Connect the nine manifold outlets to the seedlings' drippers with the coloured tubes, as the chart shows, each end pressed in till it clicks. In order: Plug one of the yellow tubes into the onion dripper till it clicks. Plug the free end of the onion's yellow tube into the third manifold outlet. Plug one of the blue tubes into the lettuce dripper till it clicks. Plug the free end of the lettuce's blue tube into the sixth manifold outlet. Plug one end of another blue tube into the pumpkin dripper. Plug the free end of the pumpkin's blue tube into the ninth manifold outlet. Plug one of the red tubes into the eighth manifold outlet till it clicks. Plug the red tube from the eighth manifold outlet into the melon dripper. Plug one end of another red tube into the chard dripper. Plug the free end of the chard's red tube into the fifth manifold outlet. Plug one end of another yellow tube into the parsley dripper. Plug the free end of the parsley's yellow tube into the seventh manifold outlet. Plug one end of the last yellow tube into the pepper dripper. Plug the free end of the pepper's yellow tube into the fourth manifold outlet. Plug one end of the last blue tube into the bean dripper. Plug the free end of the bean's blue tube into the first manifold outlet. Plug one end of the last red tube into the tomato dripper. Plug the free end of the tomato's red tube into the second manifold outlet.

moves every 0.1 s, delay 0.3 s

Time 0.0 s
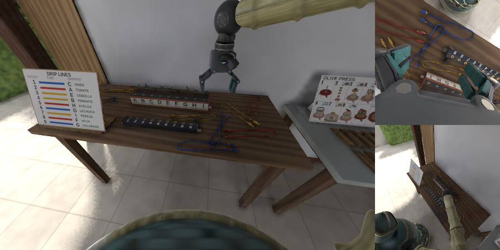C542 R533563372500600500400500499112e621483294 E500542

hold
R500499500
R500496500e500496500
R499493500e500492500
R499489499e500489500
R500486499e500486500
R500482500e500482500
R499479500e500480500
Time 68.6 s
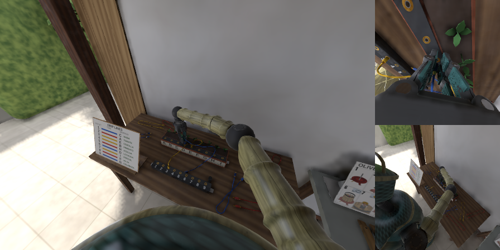C542 R493688413516594471588500548012e557600340 E523542

hold
hold
R500502500
R500504500501500501500
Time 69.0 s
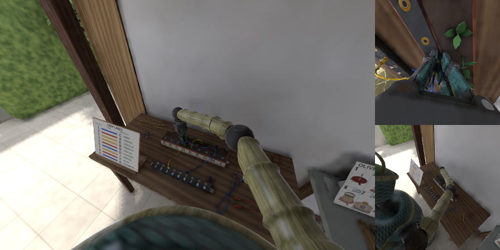C542 R494689413516594470588500548012e556601340 E523542

R500506500505500502500
R500506500507500504500
R500507500507500504500
R500511500506501504500
R500513500
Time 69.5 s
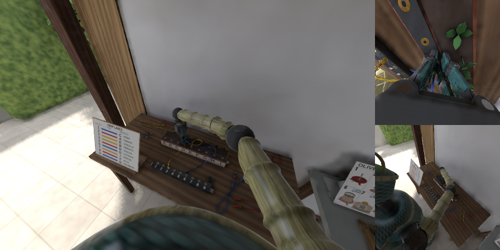C542 R494690413515595473588500548012e558601340 E523542

R500513500
hold
hold
R500505500e505504499
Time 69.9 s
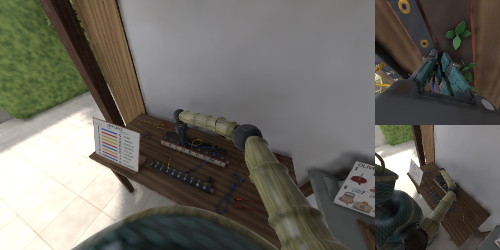C542 R494691414511597479588500547012e564600340 E523542

R500499500e507501499
R500498500
R500498500501500500500
hold
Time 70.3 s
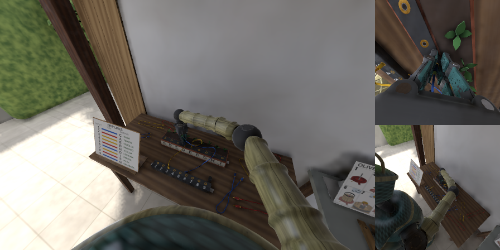C542 R494691414511597479588500548012e564600340 E523542

hold
R500498500500500500512
hold
hold
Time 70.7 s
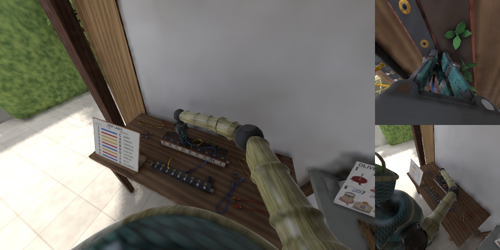C542 R494691413511598481588500548012e566600340 E523542

hold
R499498500
R499495501
R498487503
